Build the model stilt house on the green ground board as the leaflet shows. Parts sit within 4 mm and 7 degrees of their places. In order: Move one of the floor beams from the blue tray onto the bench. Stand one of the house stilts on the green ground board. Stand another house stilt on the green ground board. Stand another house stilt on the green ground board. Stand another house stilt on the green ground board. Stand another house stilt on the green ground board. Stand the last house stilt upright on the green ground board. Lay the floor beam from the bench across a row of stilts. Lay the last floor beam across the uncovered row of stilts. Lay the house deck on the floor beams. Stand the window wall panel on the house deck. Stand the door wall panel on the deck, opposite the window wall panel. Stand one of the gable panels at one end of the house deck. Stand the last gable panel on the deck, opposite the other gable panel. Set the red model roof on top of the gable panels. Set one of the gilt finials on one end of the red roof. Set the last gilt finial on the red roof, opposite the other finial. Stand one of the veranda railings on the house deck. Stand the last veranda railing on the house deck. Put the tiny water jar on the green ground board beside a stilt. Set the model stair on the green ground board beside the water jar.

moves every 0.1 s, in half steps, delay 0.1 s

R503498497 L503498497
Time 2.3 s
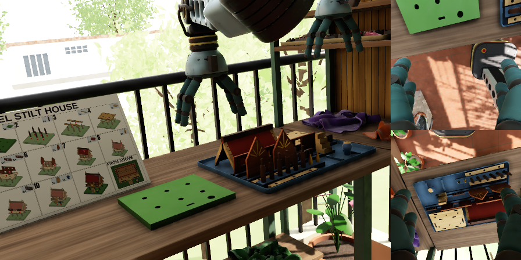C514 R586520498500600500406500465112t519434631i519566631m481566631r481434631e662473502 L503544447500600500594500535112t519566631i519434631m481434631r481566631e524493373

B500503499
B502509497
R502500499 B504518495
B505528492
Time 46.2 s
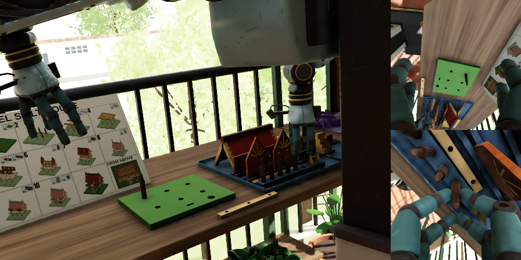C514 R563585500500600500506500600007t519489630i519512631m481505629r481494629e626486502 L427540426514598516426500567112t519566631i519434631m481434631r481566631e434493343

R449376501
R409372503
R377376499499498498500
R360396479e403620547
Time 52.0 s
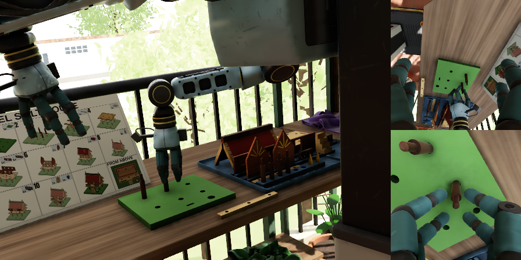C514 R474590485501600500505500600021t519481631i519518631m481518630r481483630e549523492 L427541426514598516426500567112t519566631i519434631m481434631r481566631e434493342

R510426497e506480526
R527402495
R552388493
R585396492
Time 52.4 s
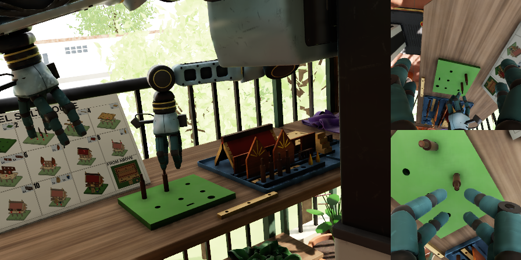C514 R475578485500600500505500600021t519481631i519518631m481518631r481482631e551520496 L427541426514598516426500567112t519566631i519434631m481434631r481566631e434493342

R616418492
R643446493
R661472496
R672486503500502497500e650484533
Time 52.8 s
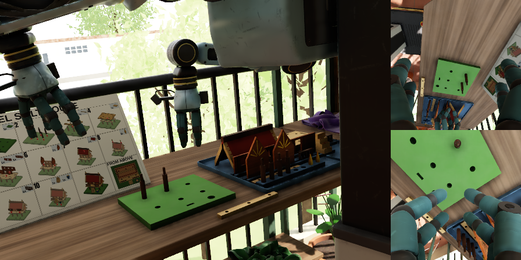C514 R492566484499600500505500600021t519481631i519518631m481518631r481482631e564519503 L427541426514598516426500567112t519566631i519434631m481434631r481566631e434493342

R674496509
R675500516
R674502524
R670514532
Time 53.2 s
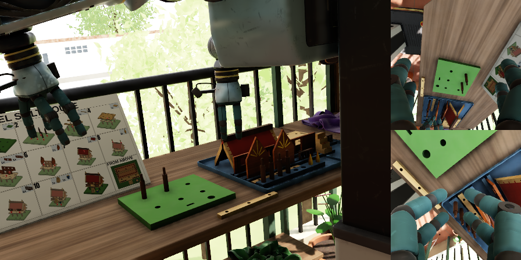C514 R518565485499600501506499600021t519481631i519518631m481518631r481482631e589516508 L427540426514598516426500567112t519566631i519434631m481434631r481566631e434493342

R665532542
R655552545499500498500
R640564542
R615562535
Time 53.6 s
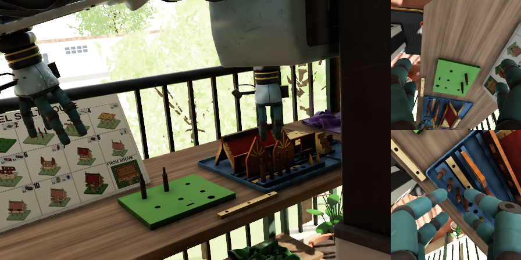C514 R543571492499600500506500600021t519481631i519518631m481518631r481482631e615501506 L427540426514598516426500567112t519566631i519434631m481434631r481566631e434493342

R584546526
R555528516
hold
R513506503
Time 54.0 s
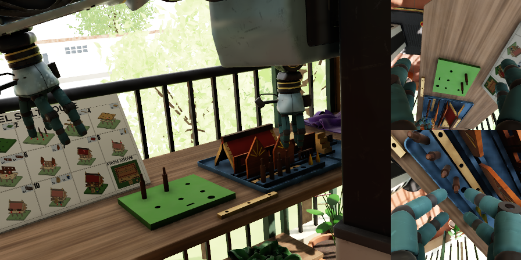C514 R556578496500600500506500600021t519481631i519518631m481518631r481482631e624489503 L427540426514598516426500567112t519566631i519434631m481434631r481566631e434493343

hold
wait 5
R500500497
hold
hold
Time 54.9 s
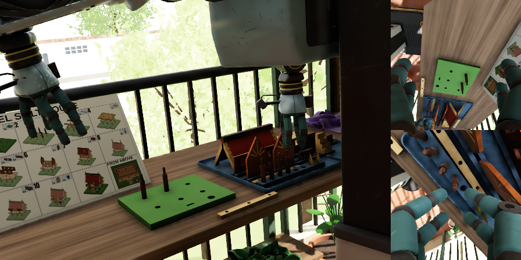C514 R557579496500600500506500600021t519481631i519518631m481518631r481482631e625488503 L427540426514598516426500567112t519566631i519434631m481434631r481566631e434493343

hold
R500508497
R500520497500502500500
R502538499
R502554499
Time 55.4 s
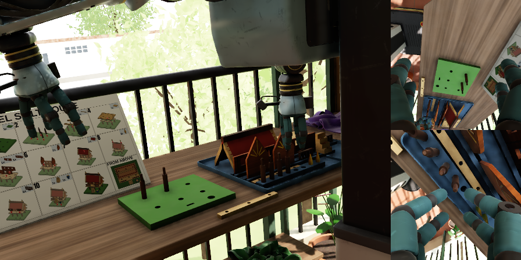C514 R557580496500600500506500600021t519481631i519518631m481518631r481482631e624489503 L427540426514598516426500567112t519566631i519434631m481434631r481566631e434493343

R502554499
R502544499
R503526497
hold
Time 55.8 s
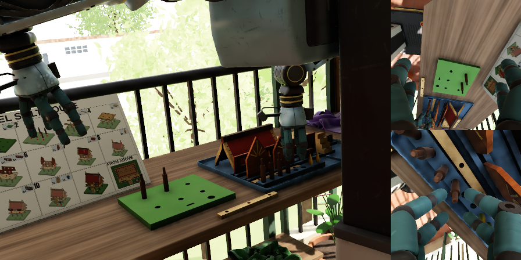C514 R557588496500600500507500600021t519481631i519518631m481518631r481482631e623494503 L427540426514598516426500567112t519566631i519434631m481434631r481566631e434493343

hold
Rt500504500i500496500m500496500r500504500
hold
Ri500496500m500496500r500504500
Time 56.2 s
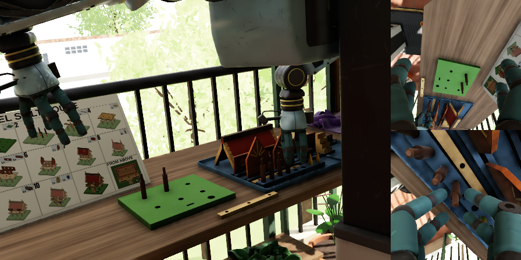C514 R557589496500600500507500600020t519482631i519518631m481518631r481482631e623495503 L427540426514598516426500567112t519566631i519434631m481434631r481566631e434493343

Rt500504500i500496500m500496500r500504500
Rt500504500i500496500m500496500r500504500
Ri500496500m500496500r500504500
Rt500501500i500496499m500497499r500503499
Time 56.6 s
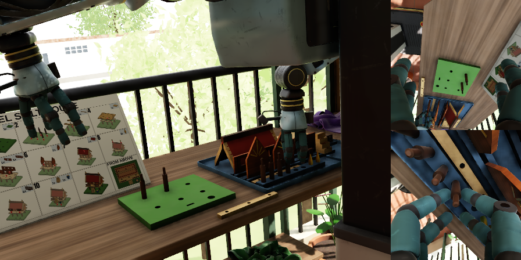C514 R557589496500600500507500600010t519487631i519514631m481512631r481488631e623495503 L427540426514598516426500567112t519566631i519434631m481434631r481566631e434493343

Rt500506497i500489495m500491496r500509496
Rt500510495i500482491m500485492r500515492
Rt500511494i500482491m500486492r500515492
Rt500512495i500482492m500488494r500513494
hold
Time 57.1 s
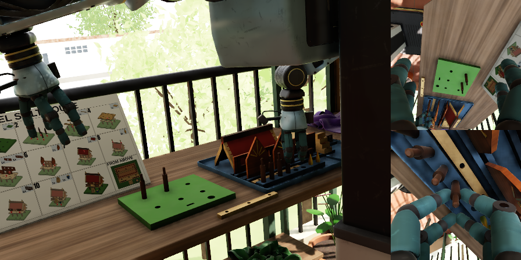C514 R557589496500600500507500600007t519488630i519512630m481506628r481494628e623495503 L427540426514598516426500567112t519566631i519434631m481434631r481566631e434493343

hold
R500484500
R499466498
R499432498
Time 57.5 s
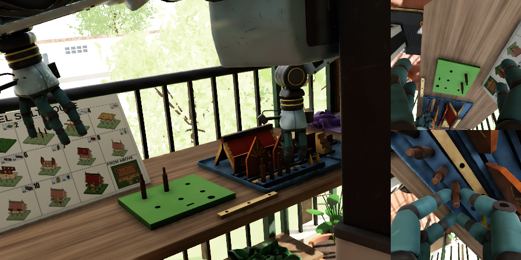C514 R557588496500600500507500600007t519489630i519512631m481506628r481495628e623495503 L427540426514598516426500567112t519566631i519434631m481434631r481566631e434493343

R492404496
R471386496
R442386493
R405412483
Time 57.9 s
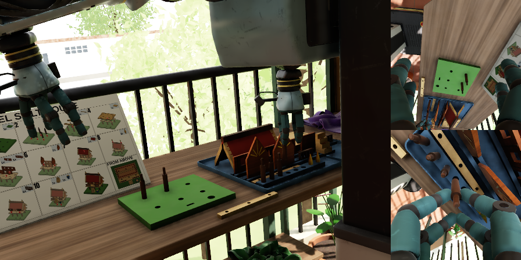C514 R555574496500600500507500600007t519489630i519512631m481506628r481495628e624488503 L427540426514598516426500567112t519566631i519434631m481434631r481566631e434493343

R376440470e403608531
R353468461500498500500e367632531
R340484461
R331500472t500511496i500481491
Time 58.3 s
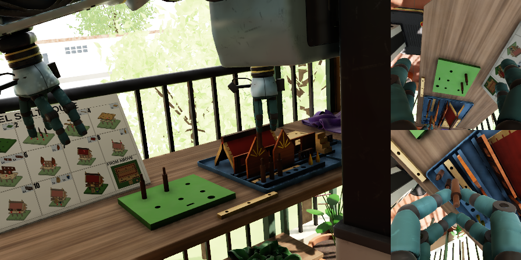C514 R536565492500600500507500600007t519489630i519512631m481506628r481495628e613501507 L427540426514598516426500567112t519566631i519434631m481434631r481566631e434493343

R325514484
R324538501
R328564513501498502500
R349584522
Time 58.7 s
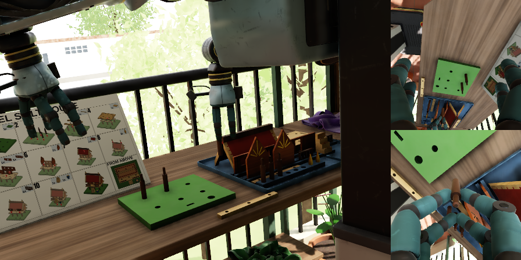C514 R508568490501600500506500600007t519488630i519512631m481506628r481495628e586516507 L427540426514598516426500567112t519566631i519434631m481434631r481566631e434493342

R377592524
R416580521
R450562515
R476538509
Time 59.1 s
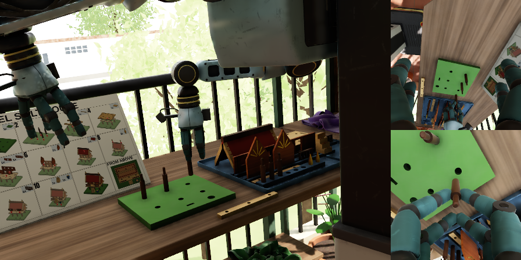C514 R489581494502600500505500600007t519488630i519512631m481506628r481495628e566522502 L426541426514598516426500567112t519566631i519434631m481434631r481566631e434493342

hold
hold
hold
hold
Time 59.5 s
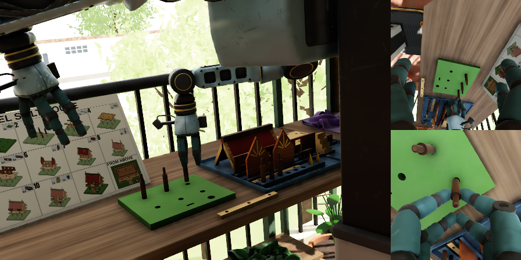C514 R487585494500600500505500600007t519488630i519512631m481506628r481495628e563523500 L427540426514598516426500567112t519566631i519434631m481434631r481566631e434493342

hold
hold
hold
R504500502
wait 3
R504498499
R504498499500500497500e493492504
R504500499499500496500
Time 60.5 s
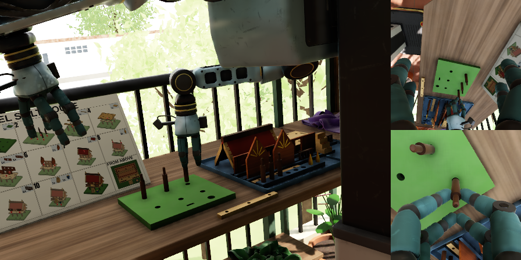C514 R487585495500600500505500600007t519488630i519512631m481506628r481495628e563523500 L427541426514598516426500567112t519566631i519434631m481434631r481566631e434493342

R503504500499500496500
R503510500
R503512500
R503514500
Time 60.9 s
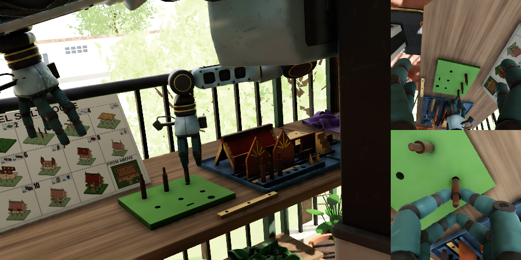C514 R487586495502600500505500600007t519488630i519512631m481506628r481495628e562522500 L427541426514598516426500567112t519566631i519434631m481434631r481566631e434493342

R502514499
R503514497
R503514500
R503512500
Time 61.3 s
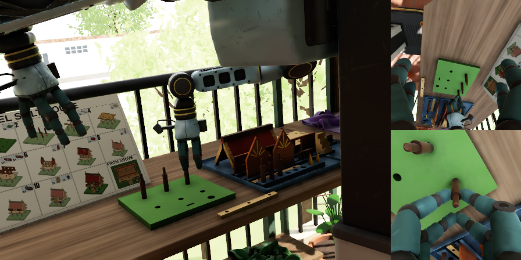C514 R487588495502600500505500600007t519488630i519512631m481506628r481495628e562522500 L427541426514598516426500567112t519566631i519434631m481434631r481566631e434493342

R503508500
hold
hold
hold
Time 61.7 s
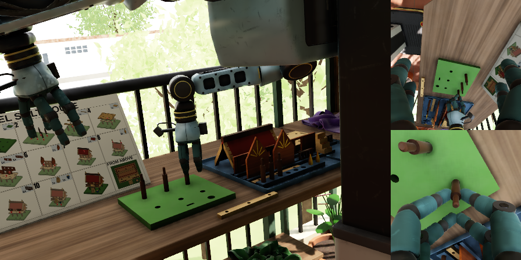C514 R487590495502600500505500600007t519488630i519512631m481506628r481495628e562523499 L427541426514598516426500567112t519566631i519434631m481434631r481566631e434493342

Rt500508497i500486494m500491496r500509496
Rt500503499i500495498m500497499r500503499
Rt500499500i500501500m500501500r500499500
Rt500497500i500503500m500503500r500497500
Rt500495500i500505500m500505500r500495500
hold
Rm500505501r500494501
Rm500505501r500493501
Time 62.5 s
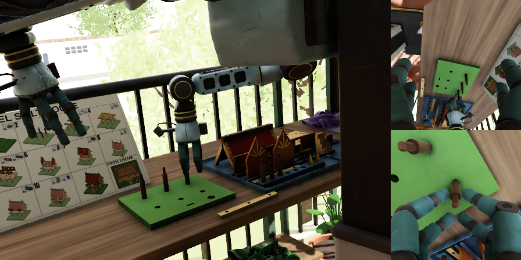C514 R487590495502600500505500600017t519484631i519516631m481511629r481490629e562523499 L427541426514598516426500567112t519566631i519434631m481434631r481566631e434493342

R503498500t500499500i500501500m500505501r500494501
R503486500m500505501r500495501
R503472500m500504501
R504446499r500498501
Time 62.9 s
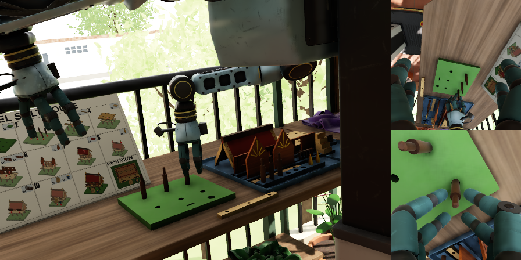C514 R487589495502600500505500600020t519482631i519518631m481516630r481484630e562523499 L427541426514598516426500567112t519566631i519434631m481434631r481566631e434493342

R507426496r500498501
R521422485500498500500m500501501
R539432472500496500500
R569454455500494500500
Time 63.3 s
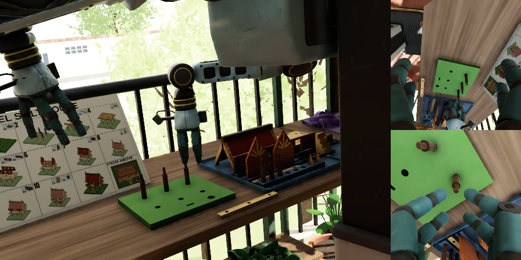C514 R488580494502600500505500600020t519482631i519518631m481518630r481482631e564521502 L427541426514598516426500567112t519566631i519434631m481434631r481566631e434493342

R597476445500492500500e577500517
R627490441499488498500e602498516
R648496447499486498500e623488517
R663500461499486498500e641472516
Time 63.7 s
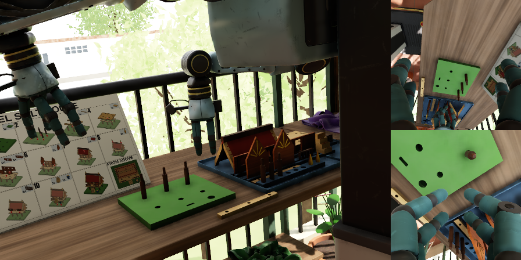C514 R500574487501600501501499600020t519482631i519518631m481519631r481482631e575521504 L427541426514598516426500567112t519566631i519434631m481434631r481566631e434493342

R669500481497486500500
R670502507497486500500
R665504529497486500500
R649514545500486500500
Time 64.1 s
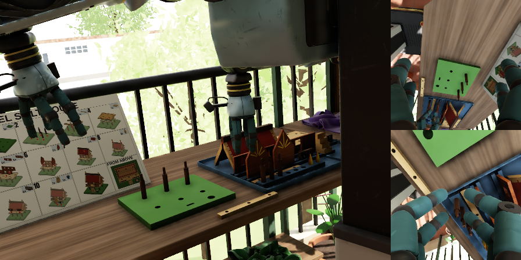C514 R525574483500600500493500600020t519482631i519518631m481519631r481482631e598514507 L427540426514598516426500567112t519566631i519434631m481434631r481566631e434493342

R629524551500488500500
R597524547
R566520536499494498500
R539512522
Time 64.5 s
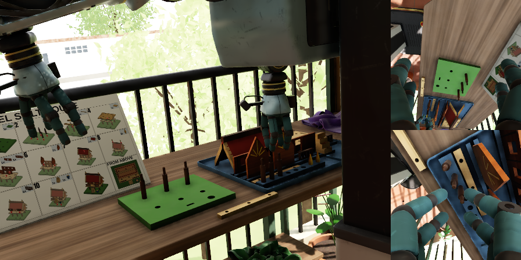C514 R546577490499600500487500599020t519482631i519518631m481519631r481482631e618498505 L427540426514598516426500567112t519566631i519434631m481434631r481566631e434493342

hold
hold
hold
hold
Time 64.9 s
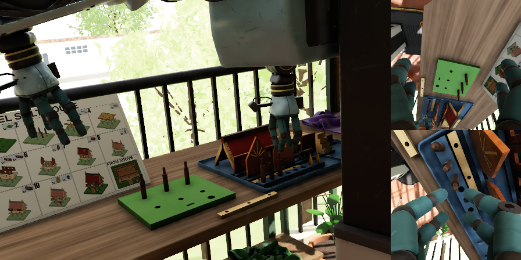C514 R551579493500600500485501599020t519482631i519518631m481519631r481482631e621494504 L427540426514598516426500567112t519566631i519434631m481434631r481566631e434493343

hold
hold
hold
R499500498
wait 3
R503508497
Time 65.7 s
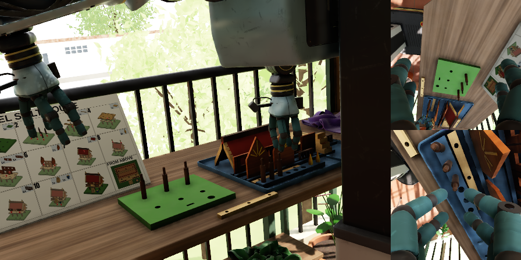C514 R551579493500600500485501599020t519482631i519518631m481519631r481482631e620494504 L427540426514598516426500567112t519566631i519434631m481434631r481566631e434493343

R503520497501500502500
R503538497
R502552499
R502554499
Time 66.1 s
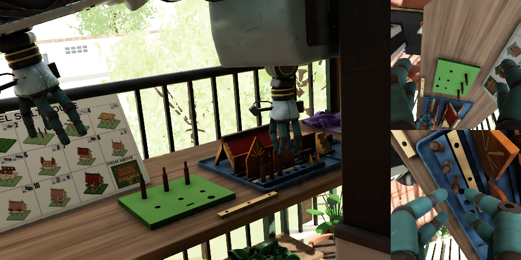C514 R551582493500600500485500599020t519482631i519518631m481519631r481482631e620496504 L427540426514598516426500567112t519566631i519434631m481434631r481566631e434493343

R502544499
R502528499
hold
hold
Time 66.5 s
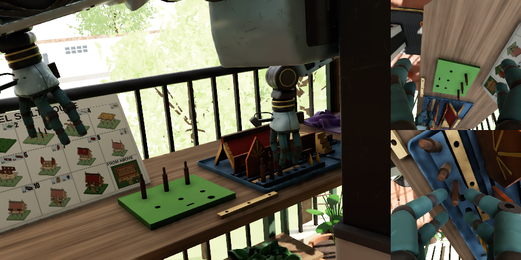C514 R551589493500600500485500599020t519482631i519518631m481519631r481482631e619500504 L427540426514598516426500567112t519566631i519434631m481434631r481566631e434493343

Rt500504500i500496500m500495500r500505500
hold
Ri500496500m500495500r500505500
Rt500504500i500496500m500495500r500505500
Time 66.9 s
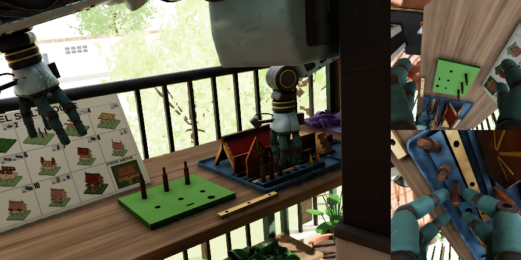C514 R551589493500600500485500599014t519485631i519515631m481515631r481485631e619500504 L427540426514598516426500567112t519566631i519434631m481434631r481566631e434493343

Rt500504500i500496500m500495500r500504500
Rt500502500i500498500m500499500r500501500
Rt500503498i500493497m500494497r500507497
Rt500507496i500485493m500487493r500513493
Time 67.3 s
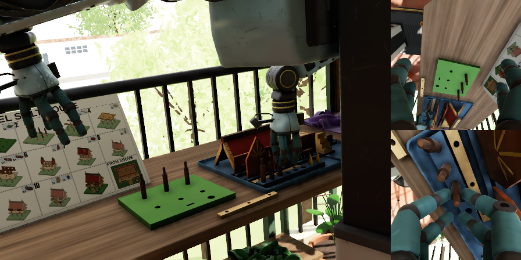C514 R551589493500600500485500599010t519487631i519514631m481511631r481489631e619500504 L427540426514598516426500567112t519566631i519434631m481434631r481566631e434493343

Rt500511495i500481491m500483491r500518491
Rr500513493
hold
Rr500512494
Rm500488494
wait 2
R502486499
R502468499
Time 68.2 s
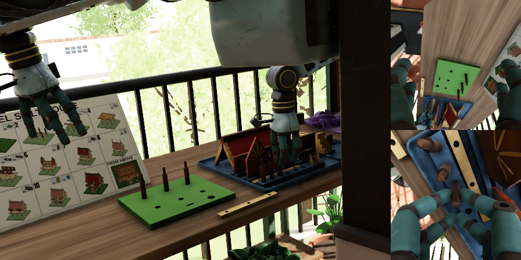C514 R551589493500600500485500599008t519488630i519512630m481506628r481495628e619500504 L427540426514598516426500567112t519566631i519434631m481434631r481566631e434493343

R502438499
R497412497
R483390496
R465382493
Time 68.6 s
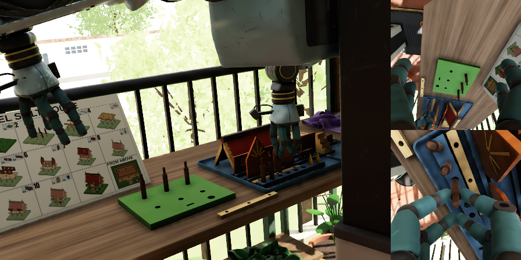C514 R551582493499600500485500599008t519488630i519512630m481506628r481495628e620496504 L427540426514598516426500567112t519566631i519434631m481434631r481566631e434493343

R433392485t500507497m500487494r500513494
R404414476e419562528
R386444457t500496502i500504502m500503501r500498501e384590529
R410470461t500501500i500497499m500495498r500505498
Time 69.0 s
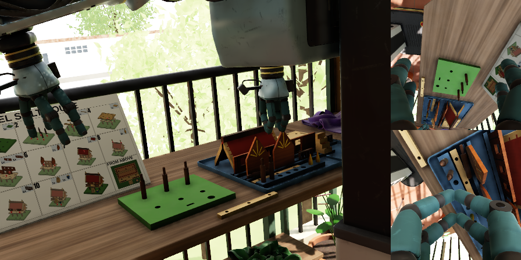C514 R542565491499600500485500599000t519493628i519504627m481506628r481495629e616497507 L427540426514598516426500567112t519566631i519434631m481434631r481566631e434493343

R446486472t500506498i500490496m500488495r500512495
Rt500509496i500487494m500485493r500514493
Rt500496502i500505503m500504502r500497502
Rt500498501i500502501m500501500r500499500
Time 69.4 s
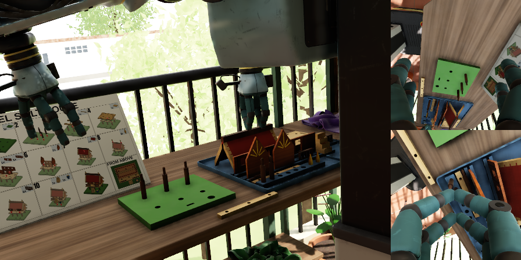C514 R531561486500600500485500599000t519493629i519504628m481506629r481495629e604506509 L426541426514598516426500567112t519566631i519434631m481434631r481566631e434493342

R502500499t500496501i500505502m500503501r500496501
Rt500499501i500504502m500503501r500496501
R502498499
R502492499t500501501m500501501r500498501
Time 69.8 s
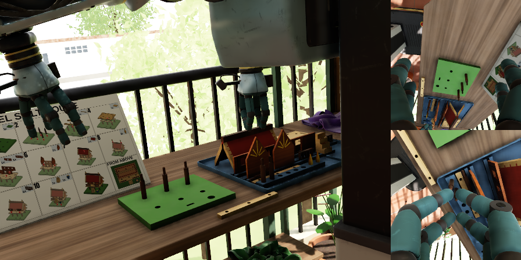C514 R531561486500600500485500599003t519489630i519508630m481509630r481491630e604506509 L427540426514598516426500567112t519566631i519434631m481434631r481566631e434493342

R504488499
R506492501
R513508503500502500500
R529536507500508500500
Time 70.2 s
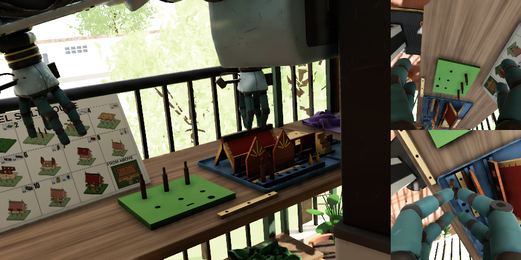C514 R531560486500600500485500599004t519490631i519510631m481510631r481489631e604506509 L427540426514598516426500567112t519566631i519434631m481434631r481566631e434493342

R547564510500512500500
R567582509500514500500
R575588505500514500500t500492500i500508500m500508500r500492500
R562574503500512500500t500491500i500509500m500509500
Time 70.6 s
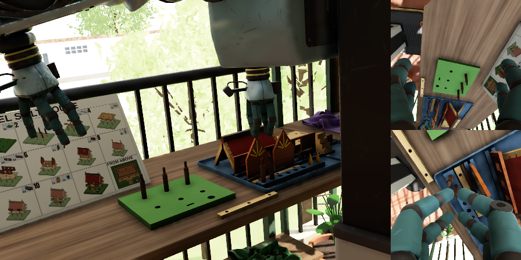C514 R536568488500600500490500600004t519490631i519510631m481510631r481489631e610504507 L427541426514598516426500567112t519566631i519434631m481434631r481566631e434493342

R541554502
R521530501m500504500
hold
hold
